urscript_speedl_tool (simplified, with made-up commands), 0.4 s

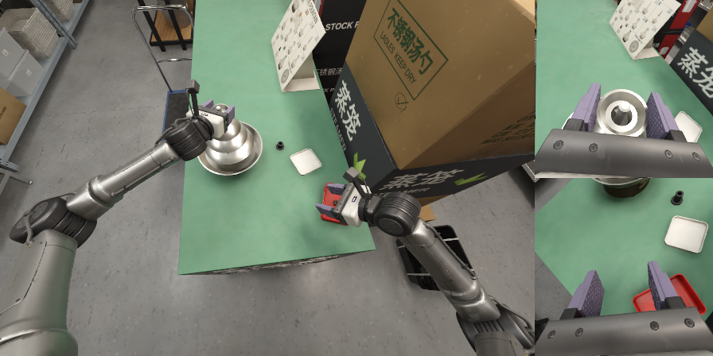R 170 539 192, -64 64 43, 55 -1 83, 60. L -138 455 443, 32 32 89, 94 0 -34, 58. Base. Camera 716, 0 90 43, 100 0 0

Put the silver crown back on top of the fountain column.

right: speedl(in_tool([0.000, 0.000, 0.000, 0.00, 0.00, 0.00]), a=5)
right: rq_move(93)
left: speedl(in_tool([0.000, 0.000, 0.000, 0.00, 0.00, 0.00]), a=5)
left: rq_move(59)
set_base([0.000, 0.000, 0.000])
